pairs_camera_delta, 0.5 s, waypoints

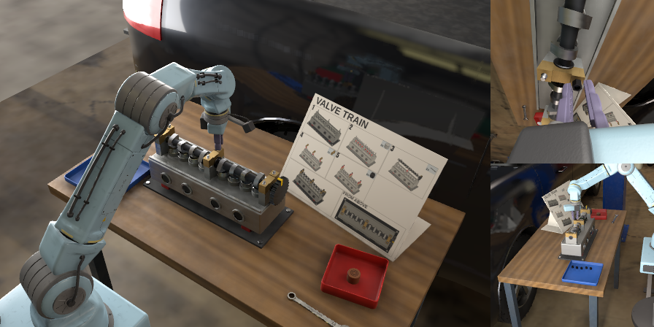R -74 -52 1364, 1 77 64, 17 -63 76, 17. Base. Camera 1030, 0 -77 -64

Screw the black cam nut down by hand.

position x=-1 y=+0 z=+0 rotation rx=+0.1 ry=+1.4 rz=+1.1 grip=-17 | base forward=+0 left=-1 turn_left=+0.0
